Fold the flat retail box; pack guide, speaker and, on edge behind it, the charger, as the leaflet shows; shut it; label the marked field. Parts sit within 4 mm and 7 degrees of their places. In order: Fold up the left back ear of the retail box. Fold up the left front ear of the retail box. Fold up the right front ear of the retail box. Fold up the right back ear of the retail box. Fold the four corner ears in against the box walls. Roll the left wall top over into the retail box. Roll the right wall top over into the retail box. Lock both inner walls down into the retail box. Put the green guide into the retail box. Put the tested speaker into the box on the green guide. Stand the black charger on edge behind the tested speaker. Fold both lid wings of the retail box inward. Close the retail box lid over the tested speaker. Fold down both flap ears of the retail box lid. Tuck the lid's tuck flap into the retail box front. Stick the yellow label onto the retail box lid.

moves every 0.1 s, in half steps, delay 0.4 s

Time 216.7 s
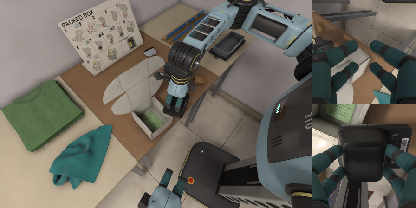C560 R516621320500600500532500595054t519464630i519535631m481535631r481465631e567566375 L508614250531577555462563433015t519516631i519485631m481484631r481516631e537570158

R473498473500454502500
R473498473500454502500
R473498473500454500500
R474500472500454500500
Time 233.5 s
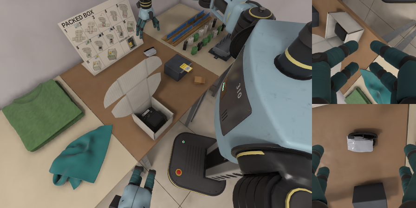C560 R483627448500600500580500559110t519437631i519563631m481564631r481437631e556568420 L489614253516577561481563425015t519516631i519485631m481484631r481516631e542571170

hold
hold
hold
hold
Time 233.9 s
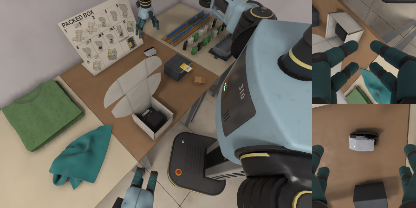C560 R485626448500600500581500559110t519437631i519563631m481564631r481437631e556568420 L491614252515577562481563425015t519516631i519485631m481484631r481516631e541570170

hold
hold
R498546498
R499584496
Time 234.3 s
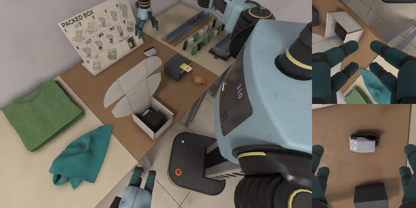C560 R484627448500600500581500559110t519437631i519563631m481564631r481437631e556569420 L490614252515577561481563425015t519516631i519485631m481484631r481516631e541570170

R501580496
R503544497
hold
hold
